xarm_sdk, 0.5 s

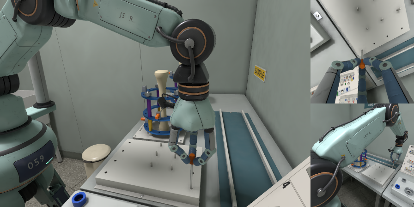R 648 -32 97, 0 3 -100, 87 50 1, 8, tips 0 -12 146, 10 5 146, -11 6 146. Base. Camera 675 -369 349, -29 90 -33, 96 29 -6
arm.set_servo_cartesian([647.8, -32.0, 97.2, 179.4, -1.6, 120.0])
arm.set_gripper_position(50)
arm.move_thumb(0.0, -12.1, 145.6)
arm.move_index(10.5, 5.5, 145.8)
arm.move_middle(-11.0, 6.0, 145.8)
base.move(0.0, 0.0, 0.0)

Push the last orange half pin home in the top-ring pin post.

arm.set_servo_cartesian([640.8, -32.2, 118.4, 179.6, -1.8, 120.0])
arm.set_gripper_position(0)
arm.move_thumb(0.0, 0.8, 138.9)
arm.move_index(-6.2, -3.2, 135.2)
arm.move_middle(6.0, -3.7, 135.2)
base.move(0.2, 0.2, 0.0)
